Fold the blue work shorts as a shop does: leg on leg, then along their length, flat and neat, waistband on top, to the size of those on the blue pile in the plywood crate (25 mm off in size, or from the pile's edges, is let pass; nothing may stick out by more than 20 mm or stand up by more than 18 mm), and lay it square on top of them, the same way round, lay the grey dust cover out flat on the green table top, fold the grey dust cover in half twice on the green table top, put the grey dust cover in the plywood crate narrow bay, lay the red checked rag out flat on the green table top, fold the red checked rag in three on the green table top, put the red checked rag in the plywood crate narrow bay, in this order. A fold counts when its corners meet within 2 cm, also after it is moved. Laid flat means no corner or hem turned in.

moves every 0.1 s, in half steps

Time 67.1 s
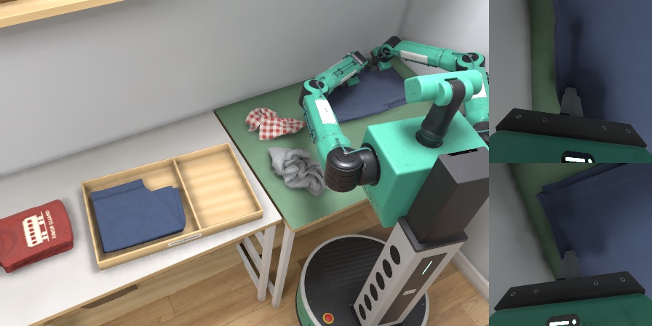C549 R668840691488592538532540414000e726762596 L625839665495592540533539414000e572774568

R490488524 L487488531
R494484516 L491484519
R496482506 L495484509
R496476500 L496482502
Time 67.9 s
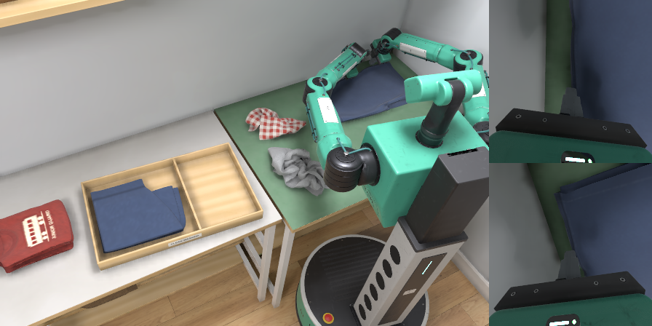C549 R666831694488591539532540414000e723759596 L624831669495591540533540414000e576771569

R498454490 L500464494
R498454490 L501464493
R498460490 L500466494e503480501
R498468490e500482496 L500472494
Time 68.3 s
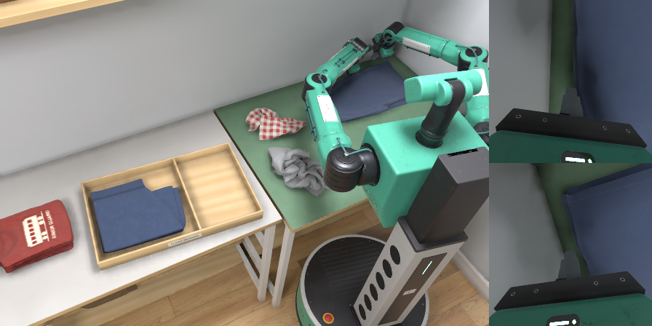C549 R666823692488591539532541414000e725754596 L624825668495591540533539414000e574767569

R498476490 L500480494
L498488496
hold
L498498496
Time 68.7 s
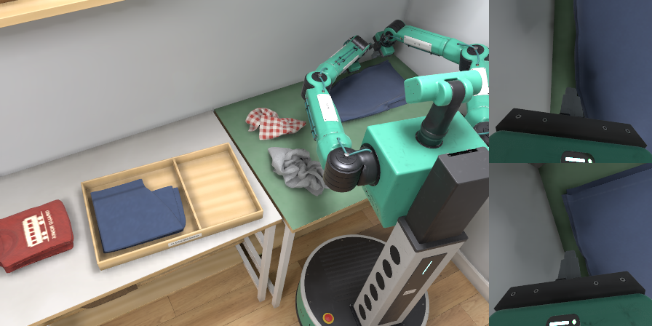C549 R666821692488591539532540414000e726752595 L624823668495591540533539414000e574765569

hold
R498496496
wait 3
L497498497
hold
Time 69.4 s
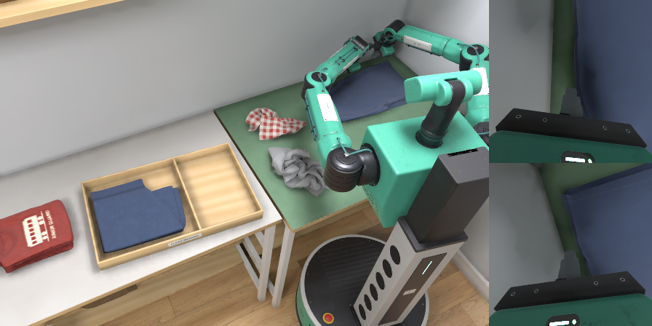C549 R666820691488591539532540414000e726752595 L624823668495591540533539414000e574765569

hold
hold
R494498492498500501510 L508498482498500496510
R485500485494500500500 L516498465496500495500
R475500476489500500500 L527498445494502492500
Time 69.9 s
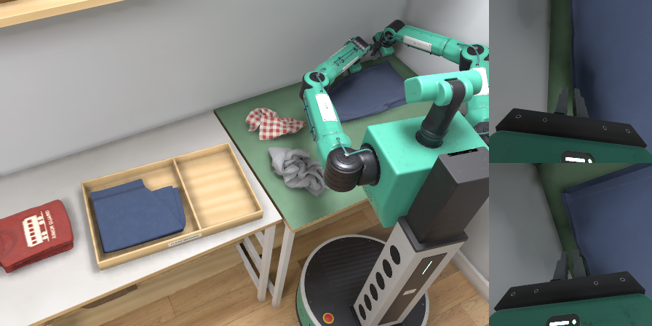C549 R665821690488592537532539414010e725752595 L626823665497592539534538414010e571765569

R467502468487500499507 L539498432491502489507
R465502467484500498500 L542500424489502485500
R465502467484500498507 L545500421488504486507e474504495
R465502467485498500500 L541500422488504486500
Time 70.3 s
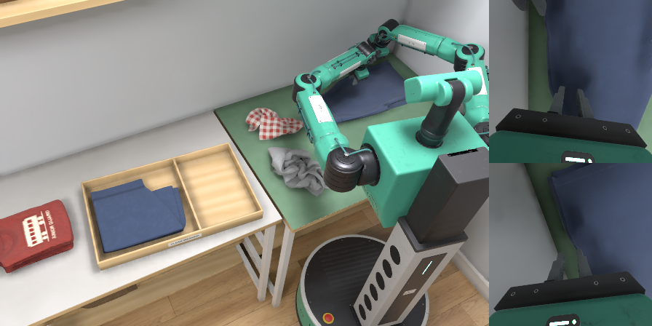C549 R658822684489596527532529410024e720752596 L634823650506594533535529411024e564766568

R466504464485498500507 L544498423488502486507
R467504466484500498500 L546500423488502486500
R465502467484500498507 L544500423490502487507
R465502467485500500500 L541500422490504487500
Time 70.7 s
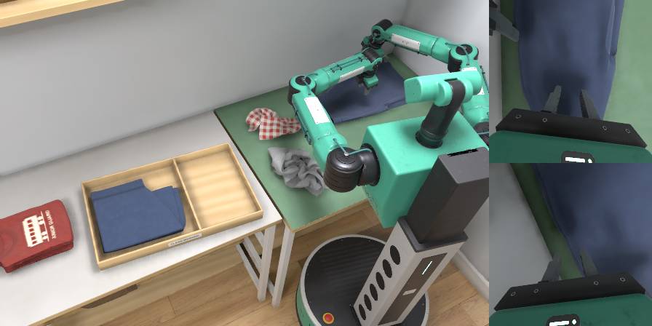C549 R651823678490598516533518407038e715753597 L644824635516595525536518408038e560769567

R465502467485498500506 L541500422488504486506e490512498
R467502468484498498500 L544498423488502486500e492514497
R465502467484500498506 L543496426490502487506e494520496
R468502470485500500500 L539498432490502487500e497520497
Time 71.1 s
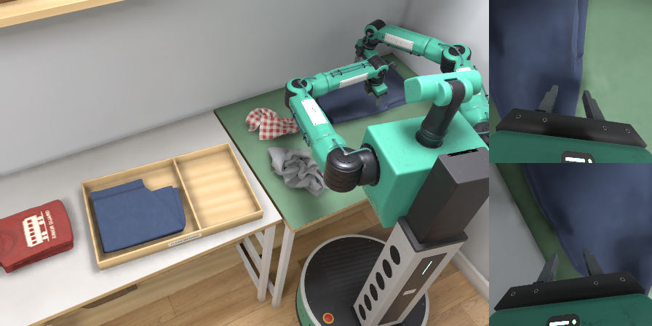C549 R644824672490599504534507406050e708754598 L653824619526595518535508407050e558771566

R473500472487500501500 L533500439491502489500
R480500478491500499500 L526500453492502492500
R485498485494500500500 L517498469496502495500
L509498481497502497500
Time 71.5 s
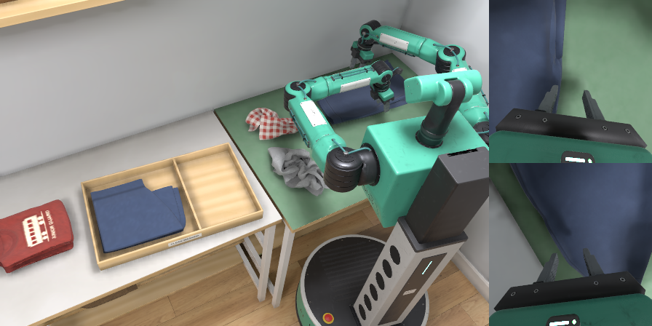C549 R640824667490599497534500406050e704755598 L659824609531594512534501406050e557774566

R498498496500500500503 L501498493499500498503
hold
L499498498500500500500
hold
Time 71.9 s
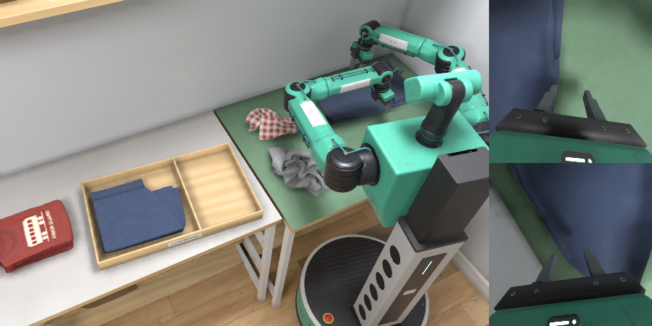C549 R639824667490599497534500406053e704755598 L660824609532594512534500406053e557774565

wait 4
L499498498
hold
hold
L499498498 B503497500
B513490500
B523483501
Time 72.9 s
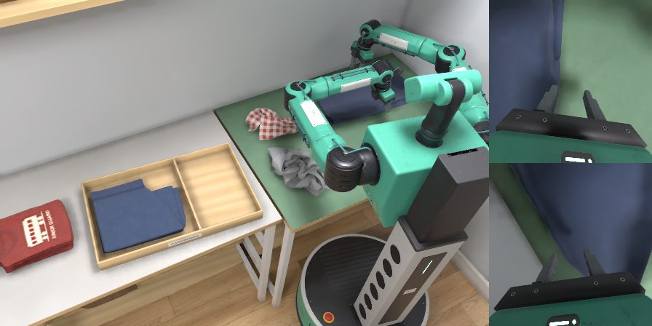C549 R640824668490599497534500406053e705756600 L660824609532594512534500406053e558774568

B527480501
B521484500
hold
hold
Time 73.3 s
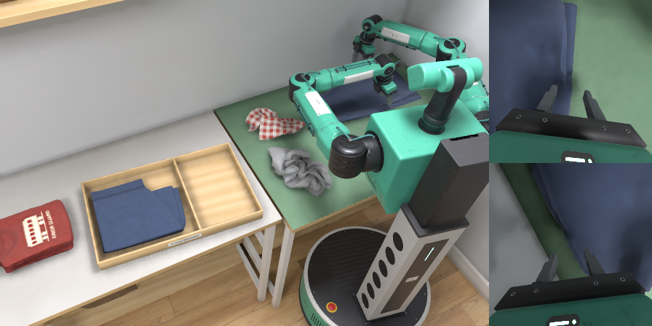C549 R645825681490599496534500406053e710755610 L666825622532594511534499406053e562774577

hold
hold
hold
hold
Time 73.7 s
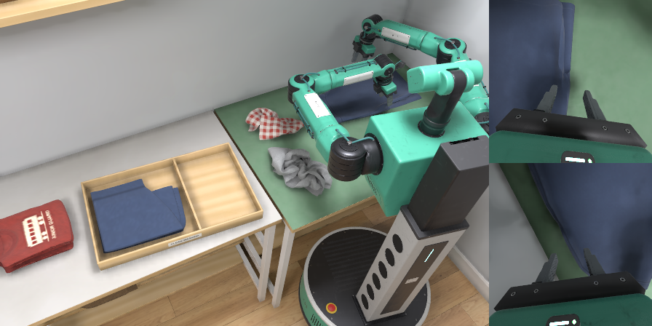C549 R644824678490599497534500406053e709756610 L664824620532594512534500406053e562774577

hold
hold
hold
hold
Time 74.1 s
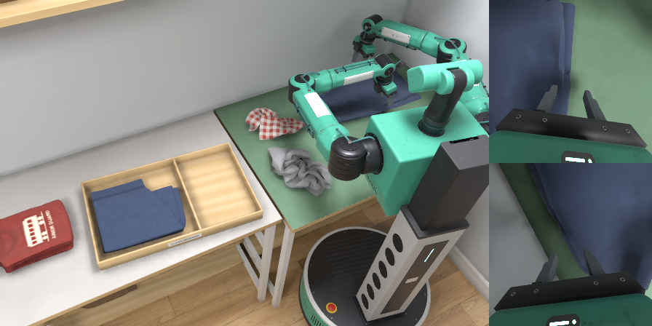C549 R644824679490599497534500406053e709755610 L665824620532594512534500406053e562774577

R499504498 L500504500
R500510496497500499500 L500512500503500501500
R500520496 L498520501504500500500
R500528496495500498500 L496526502505500502500
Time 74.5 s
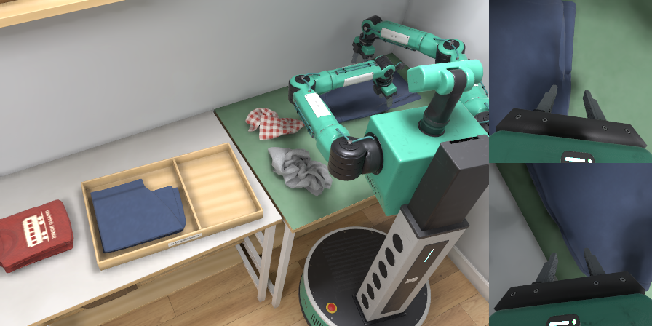C549 R644826679490599495534499406053e708757610 L665827621532594513534502406053e562775577

R500532496495500498500 L496530502505500502500
R500530496495500498500 L500530500507500501500
R501528497 L500528500507500501500
R500530496495500498500 L498528501505500502500
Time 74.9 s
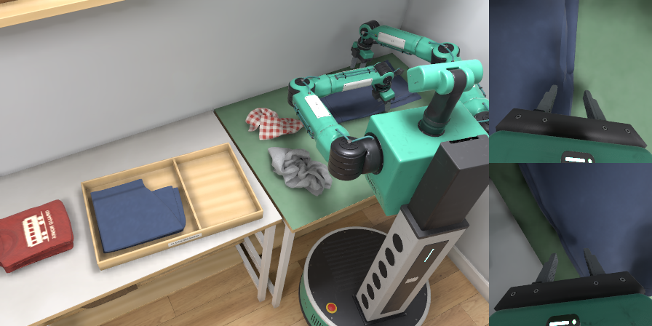C549 R645833679492599492534495406053e705761610 L664833621530594517534506406053e563778576

R500532496 L498528501505500502500
R498530496497500499500 L498528501
R500528496 L499526498
R500522496 L499522498
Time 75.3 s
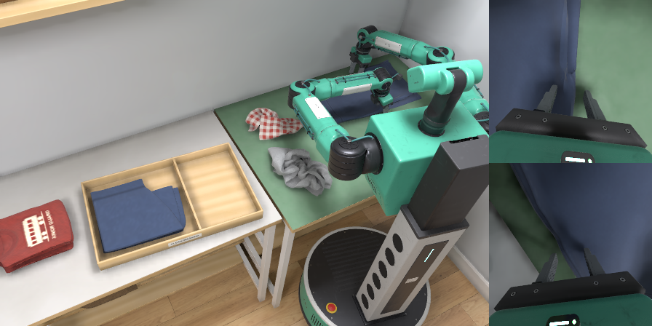C549 R645840678492599489534492406053e702766610 L664839622529594519534508406053e563782576

R500516496 L499514498
R499510498 L499510498
R499504498
hold
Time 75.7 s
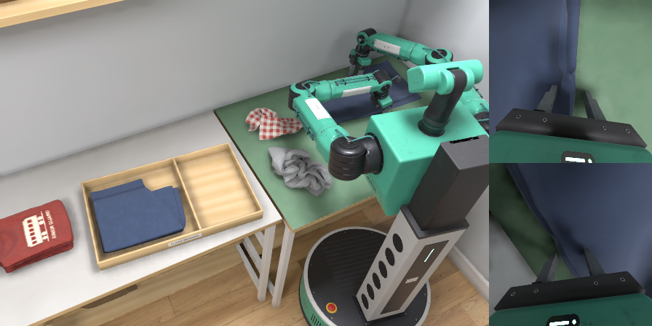C549 R645843678493599489534492406053e701768610 L664842622529594519534508406053e563783576

hold
R498502496
R500504496500500500492 L499502498500500500493
R500504494 L498502501
R501504493500500500493 L497502503500500500489
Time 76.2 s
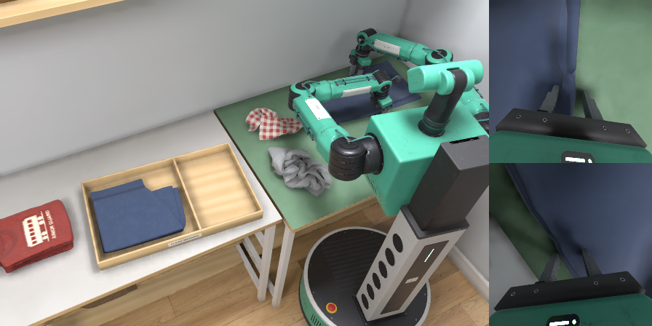C549 R645843678493599489534492406045e702768609 L664842622530594519534508406046e563783576

R501504491 L496502506
R501504493500500500493 L497502503500500500494
R502504490 L497502503
R502504490500500500494 L497502503500500500493
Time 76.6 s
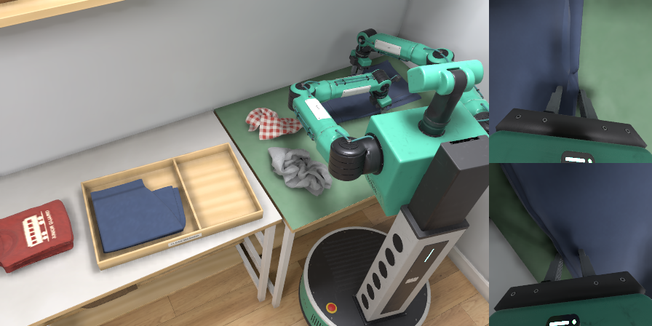C549 R645843677493599489534492406032e703767610 L664842623530593520534509406032e563783576

R502504490 L498502505
R503504492500500500493 L497502503500500500493e503498501
R502504490 L495502504e501494502
R503506492503500501493 L497504503498500501493e503498501
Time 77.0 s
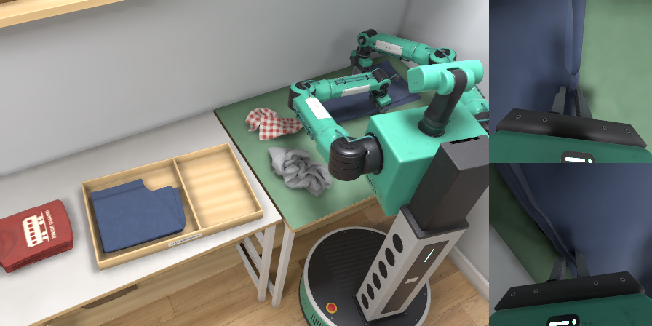C549 R646843676493599489534492406019e705767610 L664842624530593520534509407020e563782576

R502506490 L496504506e504504500
R502506490500500500494 L496504506500500500493
R502506490 L496504506500500500500
R504506490 L494506507
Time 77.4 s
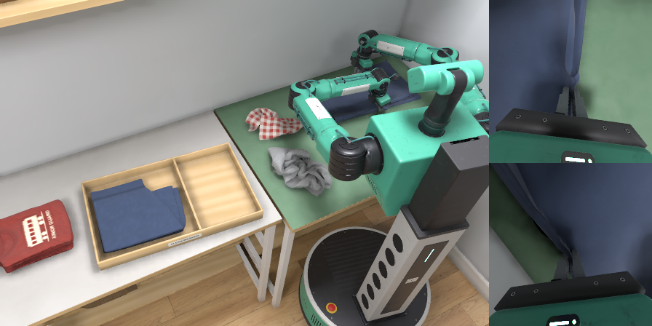C549 R646843675493599489534492406009e707766610 L663842625530593520534509406008e563782576

R504506490 L495506509
R504506490 L495506509
R502506490 L495506509
hold
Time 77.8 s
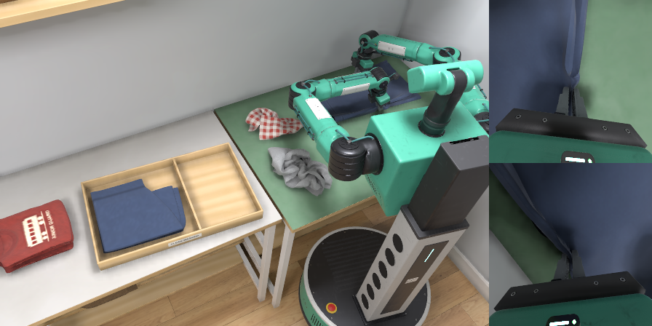C549 R646843674493599490534493406008e709766610 L663841626530593519534508406008e564782576

hold
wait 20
R501496493497500499500 L496496502505500502500
R501482493496500500500 L498486501510500504500
R501462493493500499500 L499468498518500506500
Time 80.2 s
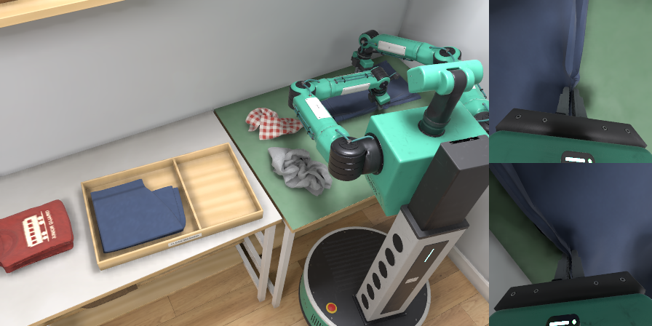C549 R647842673493599488534491406006e709765610 L663840627529593522534511407006e563781576

R500446496493500499495 L501454493520500507495
R500438494495500498500 L500444489523500508500
R499440492494500496500 L500444489520500507500
R500438494494500496500 L502442488518500506500
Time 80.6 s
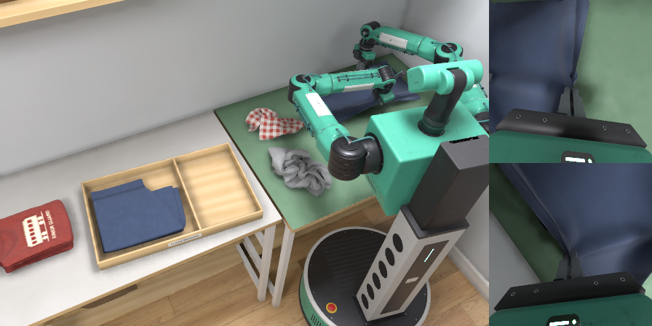C549 R647830673495599484534487407003e708760610 L663830625524590535533527409004e562774577

R499440492495500498500 L501444487512500504500e504460505
R501440491496500500500 L501442487510500504500
R500440489496500500500 L499440487510500504500
R499440487496500500500 L498440486510500504500
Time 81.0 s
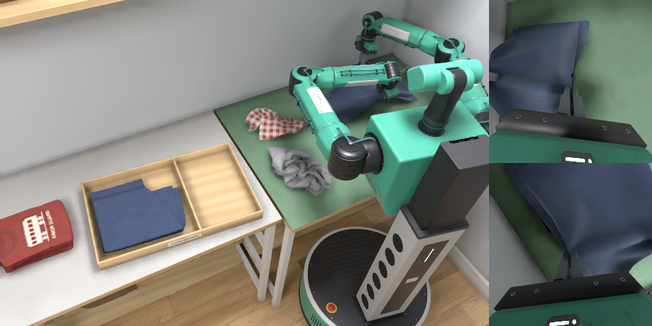C549 R647818671496598480534483407003e707754610 L663819623521588543532535412004e562765578

R498440486497500497500 L497440488510500502500
R498440484497500497500 L498440486510500502500
R496440484495500498500 L496440486510500504500
R496442484 L496440486510500504500
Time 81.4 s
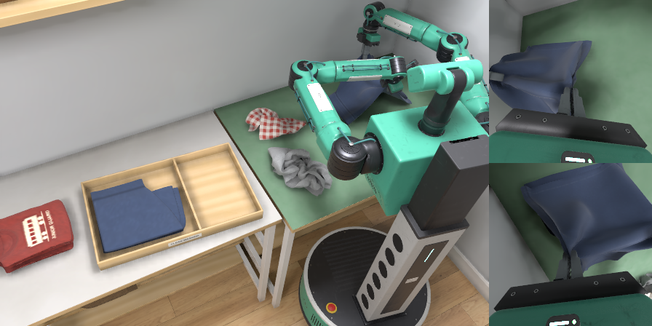C549 R646806669497597477533480408003e707749609 L663806621519585549531542415004e562758577

R496440484496500500500e485472495 L496442486510500502500e498460496
R498442484 L496442486508500503500
R496442484 L494444485505500502500
R494444485499500498500 L493442483504500500500
